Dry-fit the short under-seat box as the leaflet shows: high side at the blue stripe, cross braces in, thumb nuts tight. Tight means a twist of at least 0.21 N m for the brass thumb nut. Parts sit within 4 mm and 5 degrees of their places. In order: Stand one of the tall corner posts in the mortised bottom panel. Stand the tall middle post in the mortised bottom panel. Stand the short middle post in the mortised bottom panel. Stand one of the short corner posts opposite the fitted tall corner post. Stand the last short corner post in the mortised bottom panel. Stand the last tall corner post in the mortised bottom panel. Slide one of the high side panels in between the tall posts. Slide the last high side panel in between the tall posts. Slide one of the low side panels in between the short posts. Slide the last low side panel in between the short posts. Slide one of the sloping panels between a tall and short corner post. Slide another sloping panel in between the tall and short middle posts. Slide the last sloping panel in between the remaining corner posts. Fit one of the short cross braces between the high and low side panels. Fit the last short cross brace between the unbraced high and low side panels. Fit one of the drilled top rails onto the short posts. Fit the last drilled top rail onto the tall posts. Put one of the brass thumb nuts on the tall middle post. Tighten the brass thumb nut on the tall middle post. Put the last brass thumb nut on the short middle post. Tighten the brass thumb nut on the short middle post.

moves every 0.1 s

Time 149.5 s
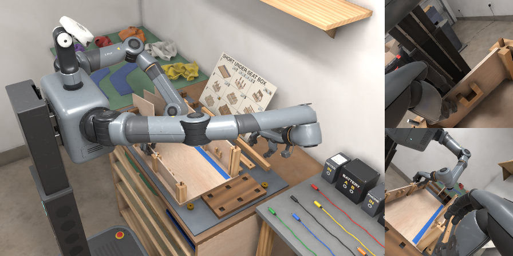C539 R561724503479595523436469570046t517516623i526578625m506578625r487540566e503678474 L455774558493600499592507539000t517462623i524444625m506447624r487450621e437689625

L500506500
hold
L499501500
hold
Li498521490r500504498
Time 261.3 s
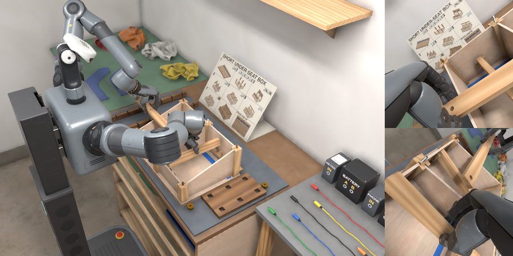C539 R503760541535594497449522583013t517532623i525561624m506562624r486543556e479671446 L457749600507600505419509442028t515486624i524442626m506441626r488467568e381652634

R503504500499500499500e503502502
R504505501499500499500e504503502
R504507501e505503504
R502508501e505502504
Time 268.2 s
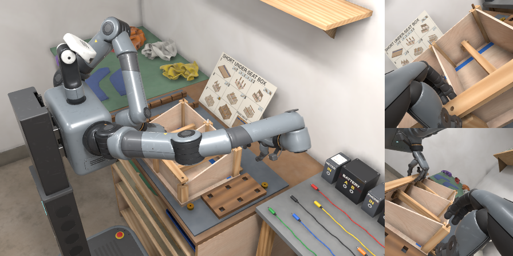C539 R555730505479595522444469577046t517516623i526578624m506578625r487540567e497686462 L467759545506600505419508442028t515486624i524442626m506441626r488467568e428652590

L500504500
L499503500
L499503500
hold
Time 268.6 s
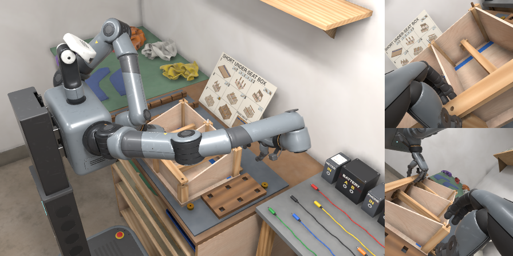C539 R555730505479595522444469577046t517516623i526578624m506578625r487540567e497686462 L467761545506600505419508442028t515486624i524442626m506441626r488467568e429653589

L500501500
hold
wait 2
L500500500
L500502500500500499500e499499495
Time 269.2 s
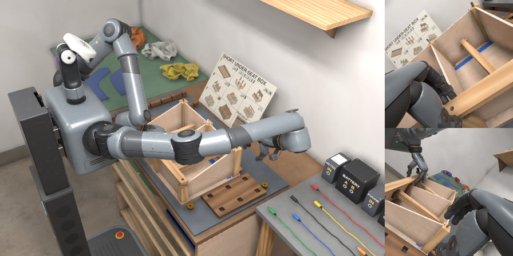C539 R555730505479595522444469577046t517516623i526578624m506578625r487540567e497686462 L467761545506600505419508442028t515486624i524442626m506441626r488467568e429653589

L500503500
R500499500 L500503500
L500503500
L500503500
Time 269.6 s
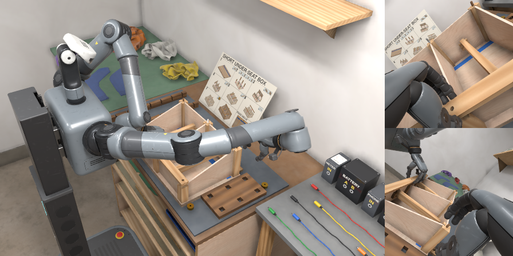C539 R555730505479595522444469577046t517516623i526578624m506578625r487540567e497686462 L467763545507600505419509442028t515486624i524442626m506441626r488467568e429653587

L500504500
L499504500
L499504500
L499504500
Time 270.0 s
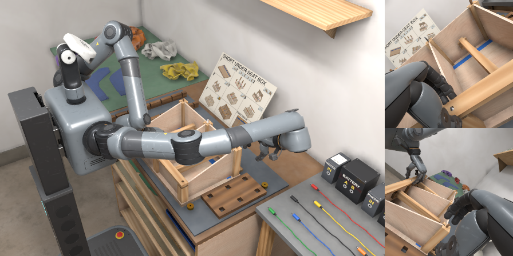C539 R555730505479595522444469577046t517516623i526578624m506578625r487540567e497686462 L467764545507600505419509442028t515486624i524442626m506441626r488467568e430654586

L500504500
L500504500
hold
hold
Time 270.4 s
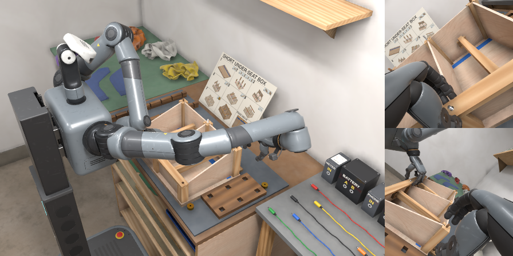C539 R555730505479595522444469577046t517516623i526578624m506578625r487540567e497686462 L467766545507600505419509442028t515486624i524442626m506441626r488467568e431655586

hold
L500501501t502508500i500501500m500501500
Lt506516500i500501500m500501500
Lt506515500i500500499m500499500
Lt506513500i500499500m500499500
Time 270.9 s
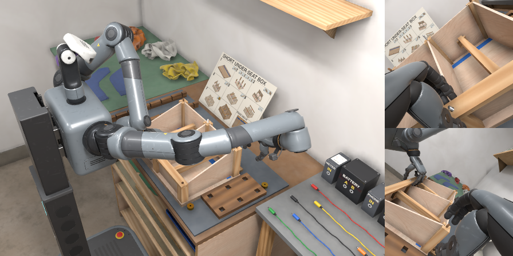C539 R555730505479595522444469577046t517516623i526578624m506578625r487540567e497686462 L467766546507600505419509442039t519498624i524443625m506442626r488467568e431655586

Lt500509499i500499500
Lt497508499
Lt496508498
Lt497508498
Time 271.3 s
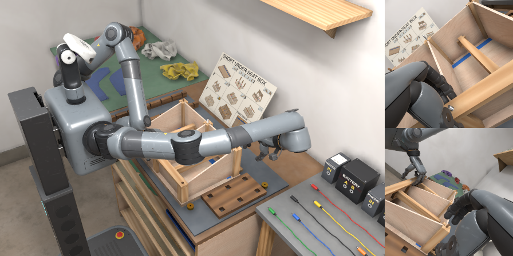C539 R555730505479595522444469577046t517516623i526578624m506578625r487540567e497686462 L467766545507600505419509442051t518509623i524442625m506441626r488467568e431655586

Lt498508497
hold
Lt499501499
Lt500497501
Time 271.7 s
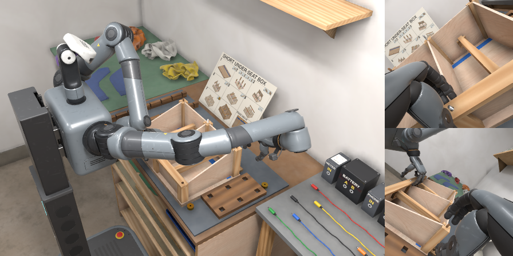C539 R555730505479595522444469577046t517516623i526578624m506578625r487540567e497686462 L467766545507600505419509442058t517516620i524442625m506441626r488467568e431655586

Lt500482504i501488500m500487500r499493499
Lt500477503i502478500m500475499
Lt500487502i503470500m500470499
Lt500501500i503470499m500477500
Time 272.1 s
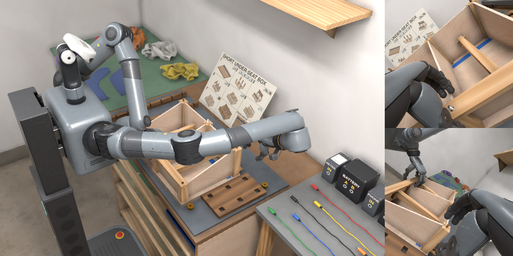C539 R555730505479595522444469577046t517516623i526578624m506578625r487540567e497686462 L467766545507600505419509442059t517496624i526422626m506419625r487460567e431655586

Lt500513499i502475498m500478499
Lt500515498i502484498m500481499
Li501492499
Li500496500
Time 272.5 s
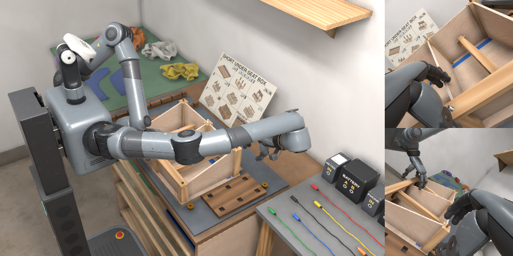C539 R555730505479595522444469577046t517516623i526578624m506578625r487540567e497686462 L467766545507600505419509442096t516511622i529397624m506395625r487460567e431655586

Li500497500
hold
hold
hold
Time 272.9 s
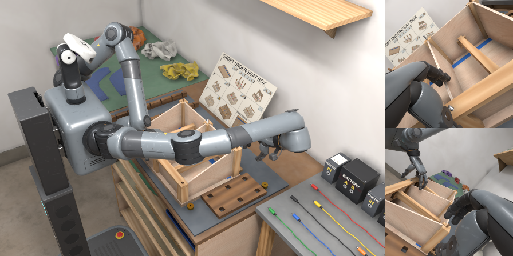C539 R555730505479595522444469577046t517516623i526578624m506578625r487540567e497686462 L467766545507600505419509442096t516513622i529396624m506393624r487460567e431655586

L499499500
L499496500i500498499
L500491500
L500484500
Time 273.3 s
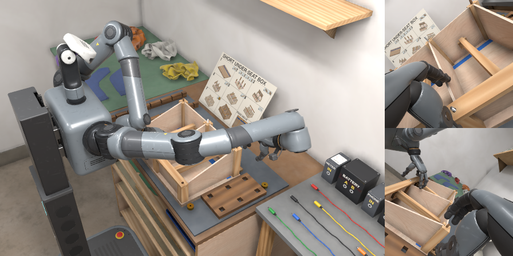C539 R555730505478595522444469577046t517516623i526578624m506578625r487540567e497686462 L467763545507600505419509442096t516513622i529398625m506393624r487460567e430654586

L500478500
L500475500
L499475500
L500481500
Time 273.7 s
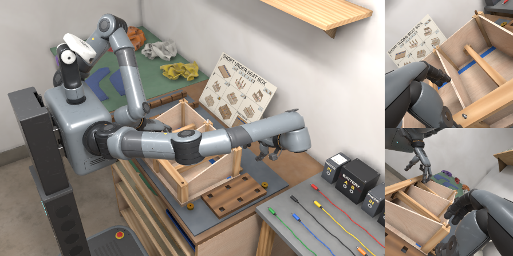C539 R555730505478595522444469577046t517516623i526578624m506578625r487540567e497686462 L467753545507600505419509442096t516513622i529398625m506393624r487460567e425649591

L500489500
L500495500
hold
hold
Lt501500500
